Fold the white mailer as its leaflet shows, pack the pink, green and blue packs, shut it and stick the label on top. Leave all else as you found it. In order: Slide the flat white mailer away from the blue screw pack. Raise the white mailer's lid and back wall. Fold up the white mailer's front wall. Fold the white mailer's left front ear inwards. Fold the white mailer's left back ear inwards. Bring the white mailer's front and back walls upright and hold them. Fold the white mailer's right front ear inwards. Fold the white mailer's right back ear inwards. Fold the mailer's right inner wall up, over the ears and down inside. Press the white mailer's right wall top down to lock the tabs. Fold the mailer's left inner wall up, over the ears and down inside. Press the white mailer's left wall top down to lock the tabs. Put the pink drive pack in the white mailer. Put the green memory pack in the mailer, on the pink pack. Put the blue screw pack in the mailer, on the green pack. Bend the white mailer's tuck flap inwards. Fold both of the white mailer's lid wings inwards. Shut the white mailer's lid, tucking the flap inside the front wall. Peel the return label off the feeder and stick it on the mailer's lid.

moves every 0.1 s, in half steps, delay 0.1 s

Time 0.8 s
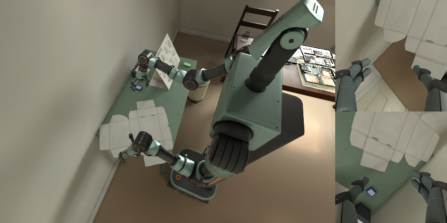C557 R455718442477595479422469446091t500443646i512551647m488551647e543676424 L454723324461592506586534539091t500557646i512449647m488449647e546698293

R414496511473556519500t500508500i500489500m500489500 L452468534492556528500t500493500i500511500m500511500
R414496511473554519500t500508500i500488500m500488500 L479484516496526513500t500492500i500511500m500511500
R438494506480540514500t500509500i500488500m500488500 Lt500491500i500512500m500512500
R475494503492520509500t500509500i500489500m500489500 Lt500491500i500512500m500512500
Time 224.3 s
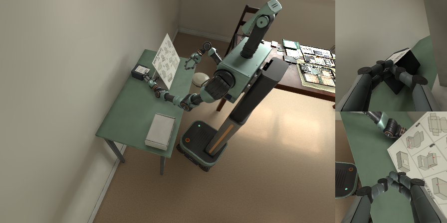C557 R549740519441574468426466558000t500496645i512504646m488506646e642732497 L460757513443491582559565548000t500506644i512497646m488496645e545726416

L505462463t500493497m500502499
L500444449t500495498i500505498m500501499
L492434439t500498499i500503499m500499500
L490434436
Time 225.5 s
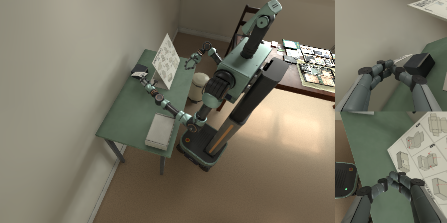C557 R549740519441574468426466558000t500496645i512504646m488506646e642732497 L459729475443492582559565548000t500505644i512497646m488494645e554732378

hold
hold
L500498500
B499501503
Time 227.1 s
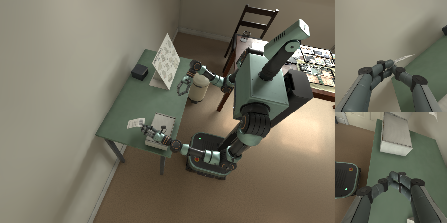C557 R531739443461574446408466519000t500496645i512504646m488506646e625732468 L471729363413491548531564570000t500505645i512497646m488495645e597732320

B476517550
B482513539
B488508526
B494504512
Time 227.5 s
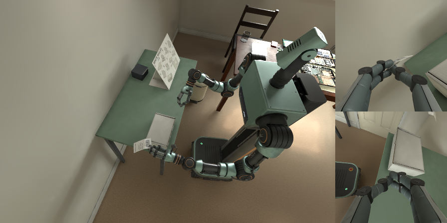C557 R533739420469574441406466506000t500496645i512504646m488506646e622732456 L484729333407491535522564573000t500505645i512497646m488495645e616732306

hold
hold
hold
hold
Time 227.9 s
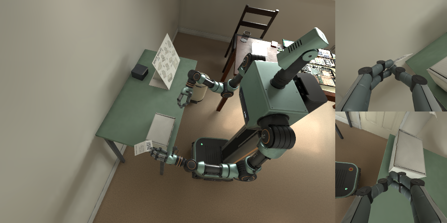C557 R533740419469574440406466506000t500496645i512504646m488506646e622732454 L485729331406491534521565574000t500505645i512497646m488495645e620732305

hold
hold
hold
hold
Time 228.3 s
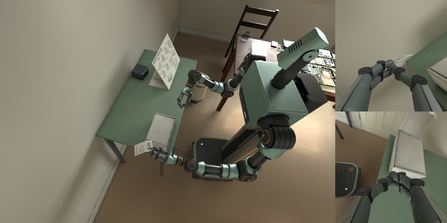C557 R533740419469574440406466506000t500496645i512504646m488506646e622732454 L486729331406491534521564574000t500505645i512497646m488495645e620732305

R466496500486498494500 L520506539508510497500
R432492498472496489500 L539514580516520496500
R417490502467494488500 L545518597520524494500
R414490502467494488500 L545518597520524494500
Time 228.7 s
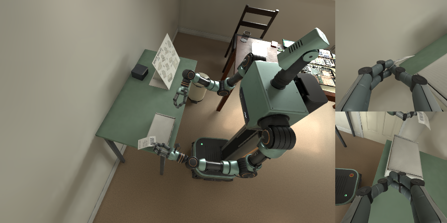C557 R524739418475567430404472508000t500496645i512504646m488506646e615731457 L491731342410491542529558576000t500505645i512497646m488495645e622733310

R419490499467494488500 L545518594520526494500t500496498i500504498
R428490496469496489500 L546518593518526493500t500495498i500505498m500502499
R445494496477498492500 L545518592518524493500t500494497i500506497m500503499
R467496499486498494500 L542518583517522494500t500493497i500507497m500504499
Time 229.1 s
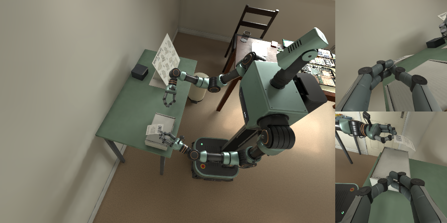C557 R507736418483551415402482509000t500496645i512504646m488506646e596724459 L500735363418488555545545577000t500505644i512497646m488495645e627734323

R484496499 L533512566514518497500t500494497i500506497m500503499
L523506542510512499500i500507497
R501500499500502500500 L511502520504508499500i500506497m500502499
Lt500498499i500503499m500499500
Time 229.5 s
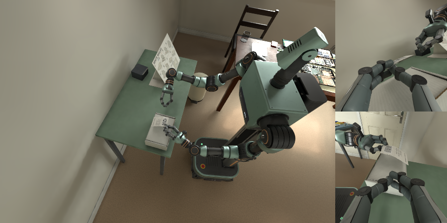C557 R504736418485547413402485509000t500496645i512504646m488506646e591721459 L506738375424484563554537575000t500504644i512497646m488496645e629733333

L501498499
hold
R501498496 L503500500
R491504469 L506514503496504501500
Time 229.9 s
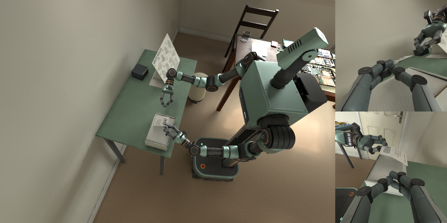C557 R503736418484547413402485509000t500496645i512504646m488506646e591721459 L506738376424485564555537575000t500505644i512497646m488494645e629733333

R480510441 L507530504493506501500
R475514425 L507538501494508500500
R475514425 L507538501494506497500
R477518429 L506530503493504487500
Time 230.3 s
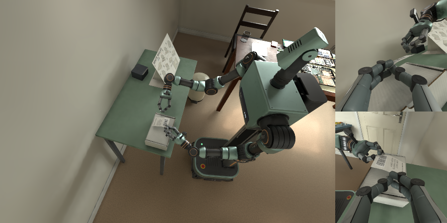C557 R499739406485547413402485509000t500496645i512504646m488506646e588721451 L507745377427487568559540571000t500505644i512497646m488494645e627733331

R477522432 L506520503493502476500
R480532446 L504508501493500470500
R483536458 L503504500491500469500
R488532472 L501502499494500480500
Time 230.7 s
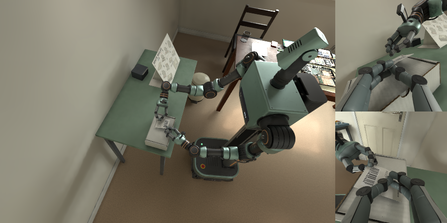C557 R494745392485547413402485509000t500496645i512504646m488506646e583718441 L508749377427504569566533568000t500505644i512497646m488494645e629733331

R493522482
R499516493
R501514499
R503516500
